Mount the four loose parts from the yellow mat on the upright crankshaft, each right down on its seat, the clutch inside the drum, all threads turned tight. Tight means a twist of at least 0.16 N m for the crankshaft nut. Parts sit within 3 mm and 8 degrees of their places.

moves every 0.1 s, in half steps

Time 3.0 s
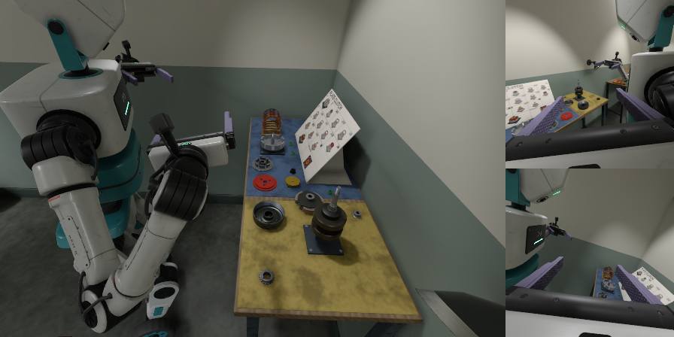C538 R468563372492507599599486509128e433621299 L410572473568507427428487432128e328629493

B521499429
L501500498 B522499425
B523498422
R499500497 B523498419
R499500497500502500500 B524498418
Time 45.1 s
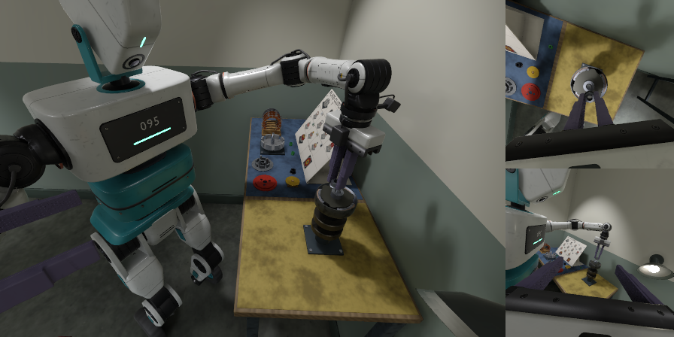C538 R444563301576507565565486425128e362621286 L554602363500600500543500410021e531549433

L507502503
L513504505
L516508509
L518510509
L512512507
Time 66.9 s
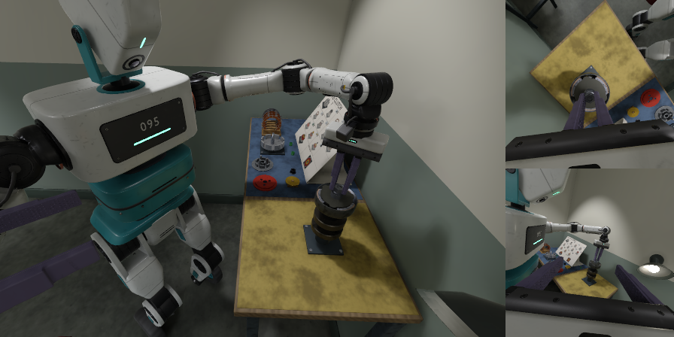C538 R444563300576507565565486425128e362621286 L558608365500600500422500563021e533556434

L503502503501614498500
L503502503501614498500
L503502503501616498500
L504502502501616498500
L504504502501614498500
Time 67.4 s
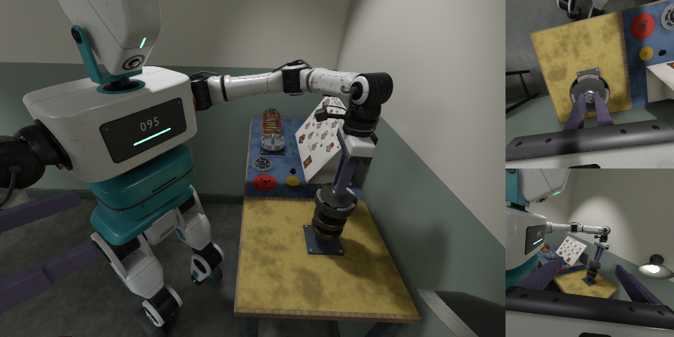C538 R444563301576507565565486425128e362621286 L558608365500600500520500598021e533556434

L504504502501614498500
L504504502501616498500
L504504502500608500500
L502504501500566500500
hold
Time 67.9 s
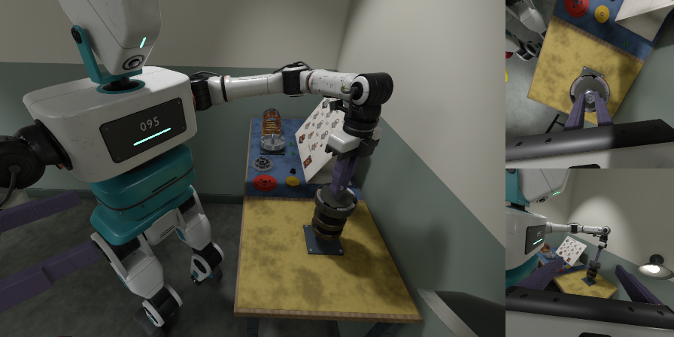C538 R444563301576507565565486425128e362621286 L558608365500600500586500551021e533558434

L503502499500504500500
hold
hold
L503502499500498500514
hold
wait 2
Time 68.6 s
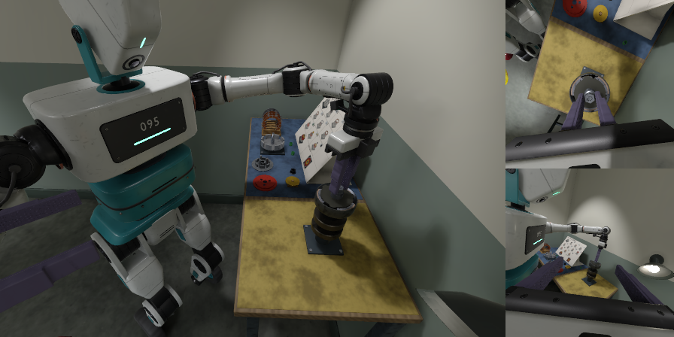C538 R444563301576507565565486425128e362621286 L558608365500600500587500550035e533558434

L500502500
hold
L500500500500492500500
L500500500500452500500e498492504
L500498500500408500500
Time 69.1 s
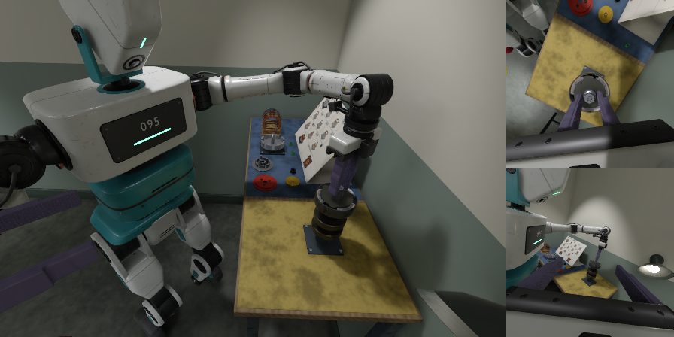C538 R444563300576507565565486425128e362621286 L558609365500600500578500563035e533557434

L500498500501388498500
L500500500500386500500
L500500500498386499500
L500500500498384499500
L500500500500384500500
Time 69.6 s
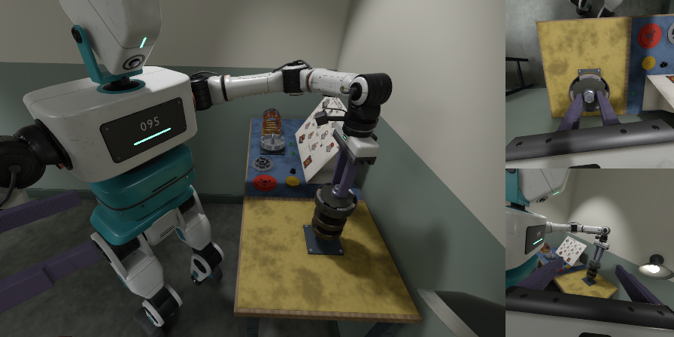C538 R444563301576507565565486425128e362621286 L558608365501600500481500598035e533556434

L500500500500384500500
L500500500500384500500e498492504
L500500500500386500500
L500498500499386502500
L500500500500384500500
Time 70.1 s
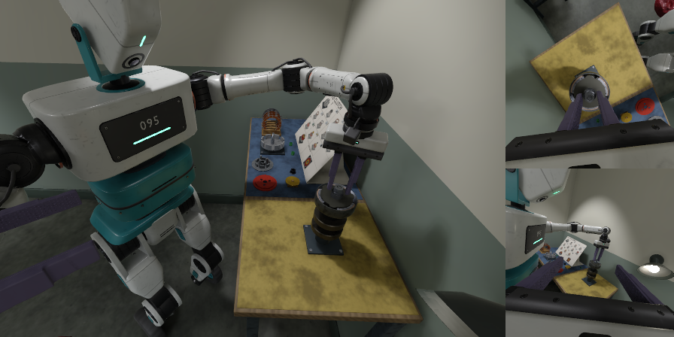C538 R444563301576507565565486425128e362621286 L558608365500600500404500529035e533555434

L500500500500384500500
L500500500498386499500
L500500500498386499500e498490504
L500500500500384500500
L501500498500384500500
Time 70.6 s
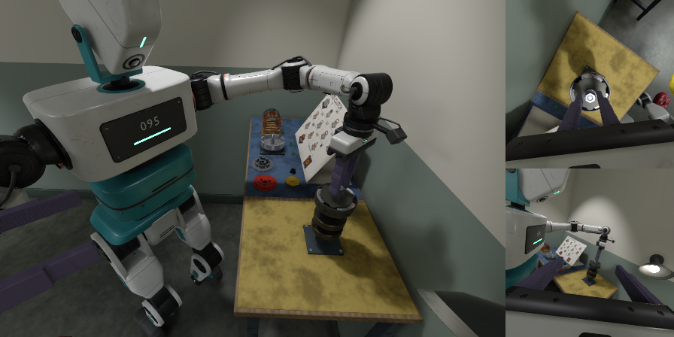C538 R444564301576507565565486425128e362621286 L558608365500600500430500428035e532554435

L500500500500384500500
L500500500500386500500
L500500500500386500500
L500500500500384500500
L500500500500384500500e497490501
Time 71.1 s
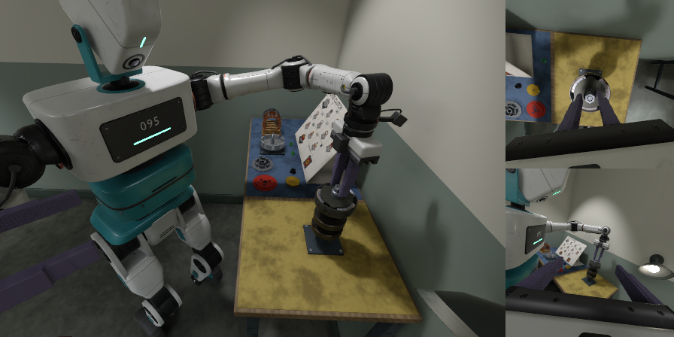C538 R444563300576507565565486425128e362621286 L558608365500600500531500405035e532553435

L500500500500386500500
L500500500500394500465
L500500500500432500500
hold
hold
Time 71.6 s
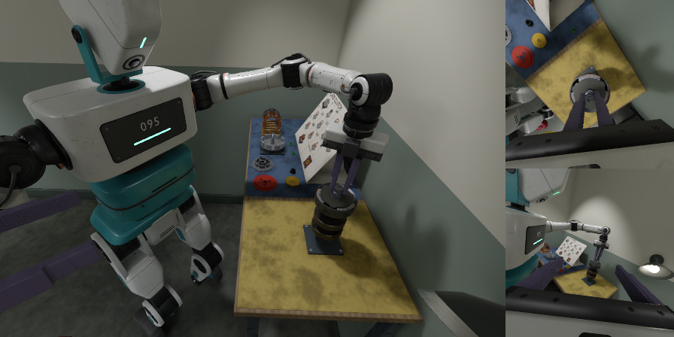C538 R444563301576507565565486425128e362621286 L558608365500600500587500451021e532552435

hold
L500500500500500500500
L500500500500508500500
L500500500500548500500
L500500500500590500500
L500500500500608500500
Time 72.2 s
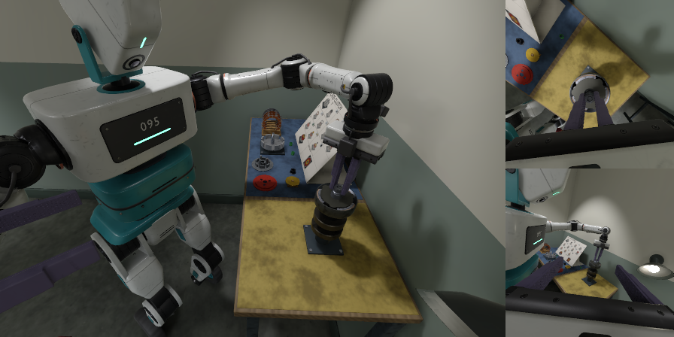C538 R444563300576507565565486425128e362621286 L558608365500600500565500424021e532552435

L500500500500612500500
L500500500500612500500
L499500502500612500500e501496498
L499500502500612500500
L499500502500614500500
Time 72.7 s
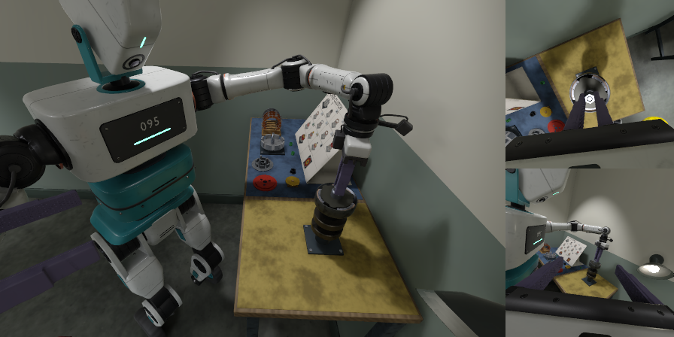C538 R444563300576507565565486425128e362621286 L558609365500600500465500406021e532553435

L499500502500614500500
L499500502500612500500
L499500502500612500500
L501500503500612500500
L501500503500612500500
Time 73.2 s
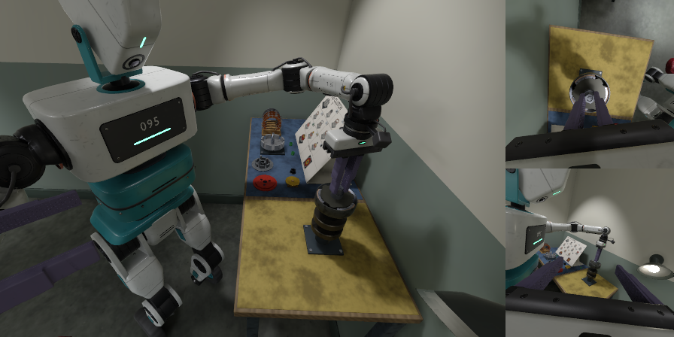C538 R444564300576507565565486425128e362621286 L558609365500600500401500485021e533555434

L501500503501612498500
L501500503501612498500
L501502503500612500500e499496502
L503502503500614500500
L503502503501614498500
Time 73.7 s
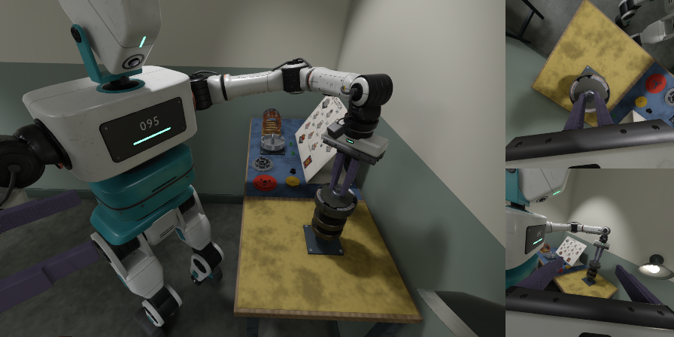C538 R444563300576507565565486425128e362621286 L558609365500600500440500580021e533555434

L503502503501612498500
L503502503500604500500
L504502502500564500500
L504502502500522500500
hold
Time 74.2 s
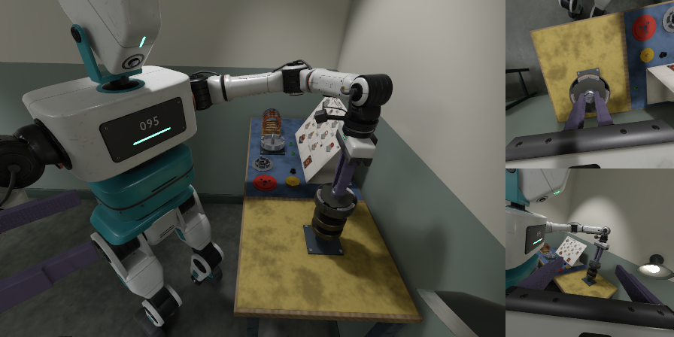C538 R443563300576507565565486425128e362621286 L558609365500600500507500600021e533556434

hold
L504502502500512500500
L504502502500526500500
L504502502500532500500
L504502502500532500500
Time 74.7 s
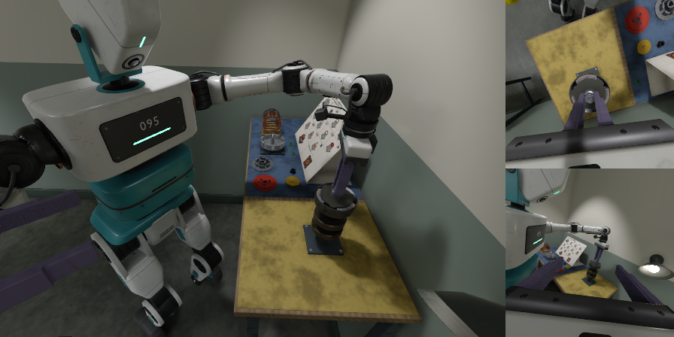C538 R444563300576507565565486425128e362621286 L558609365500600500523500597021e533557434

L504500502500532500500
L504500502500532500500
L504500502500530500500
L504500502500530500500
L504500502500532500500
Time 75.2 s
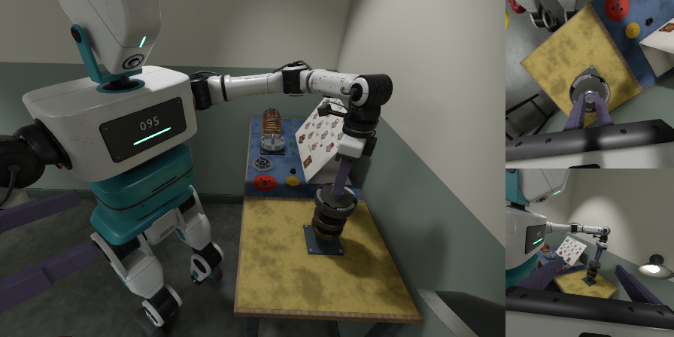C538 R444563300576507565565486425128e362621286 L558609365500600500551500586021e533557434

L502500501501532498500
L502500501501534498500
L502500501500532500500
L502500501500522500500
L500500500500498500500
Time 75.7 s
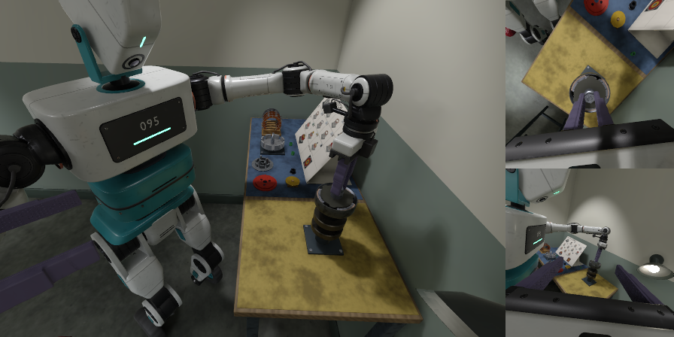C538 R444563300576507565565486425128e362621286 L558609365500600500571500571022e533557434

hold
hold
hold
hold
L500500500500510500500
L500500500500520500500
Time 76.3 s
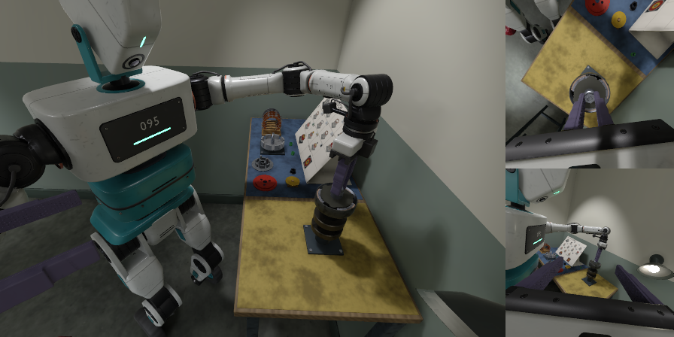C538 R444563300576507565565486425128e362621286 L558609365500600500571500571022e533557434

L500500500500526500500
L499500502500524500500
L499500502500516500500
hold
L500500500
L500500500500504500500
hold
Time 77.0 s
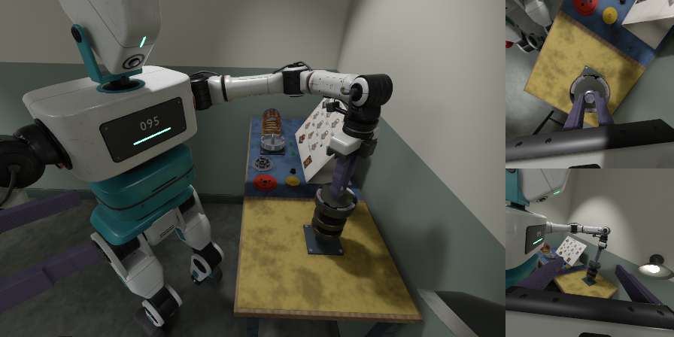C538 R444563300576507565565486425128e362621286 L558609365500600500579500561023e533558434

L500500500500504500527
hold
hold
hold
hold
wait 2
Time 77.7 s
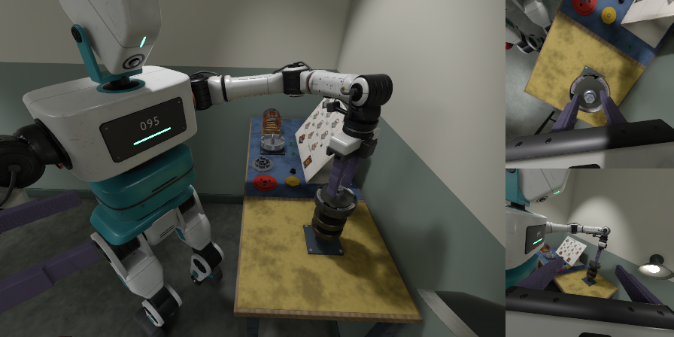C538 R444563301576507565565486425128e362621286 L558609365500600500580500560050e533558434

L500492500
L500482500
L497470501498498499500
L495462502497494497500
L487460510495484491500
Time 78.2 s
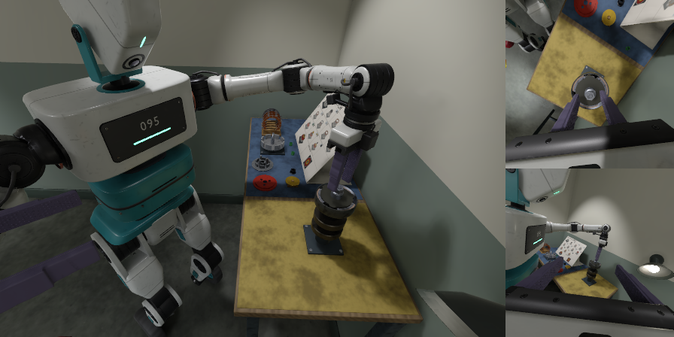C538 R444563300576507565565486425128e362621286 L557603365501600499579500562050e533555434

L474464517490474487500
L461470527482460482500
L452478534477450478500
L449484535473448481500
L450488532472452484500
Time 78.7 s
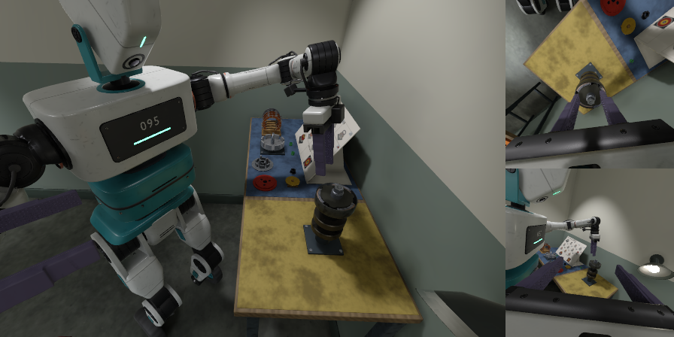C538 R444563301576507565565486425128e362621286 L547595373522597485550502587050e530555453

L462492524479464489500
L476494516485476494500
L489498506
hold
L500500500500500500500
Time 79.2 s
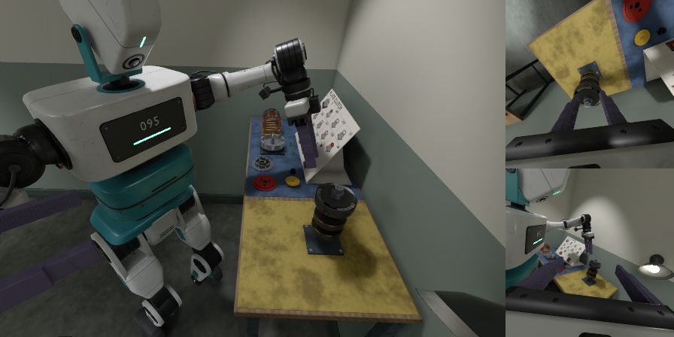C538 R444563301576507565565486425128e362621286 L541594377531593479533511594050e528556462

L500500500
hold
hold
hold
hold
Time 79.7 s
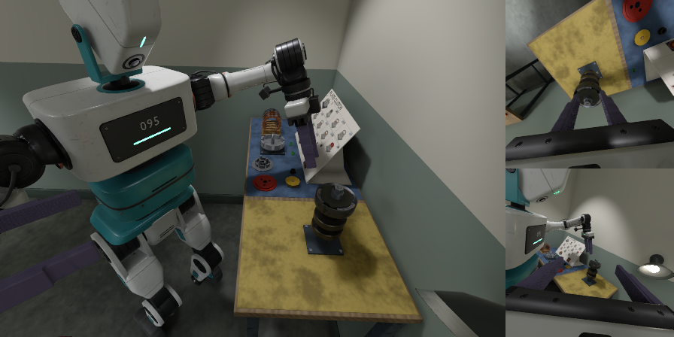C538 R444563301576507565565486425128e362621286 L541594377531593479532511594050e528556462

hold
hold
hold
hold
hold
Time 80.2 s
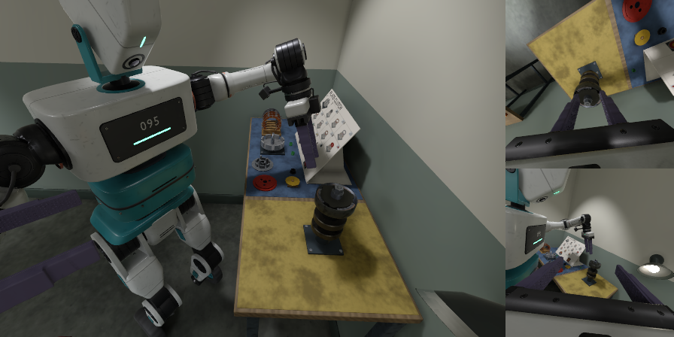C538 R444563301576507565565486425128e362621286 L541594377531593479533511594050e528556462

done
